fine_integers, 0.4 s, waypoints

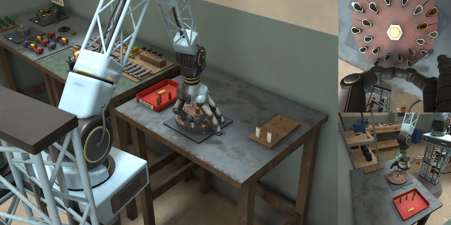R 641 47 882, 1 1 -100, 32 -95 0, 0, tips 0 -11 155, 30 104 173, 0 7 157, -30 101 174. Camera -485 -715 1814, 66 52 -54, 58 -81 -7
64136,4740,88212,-30960,-5065,-128,0,0,-1095,15486,3034,10373,17271,0,702,15746,-3034,10106,17363

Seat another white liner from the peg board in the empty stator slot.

63977,4722,85396,-30985,-5054,-79,0,0,-793,15539,3034,9896,17496,0,-8,15583,-3034,9638,17572
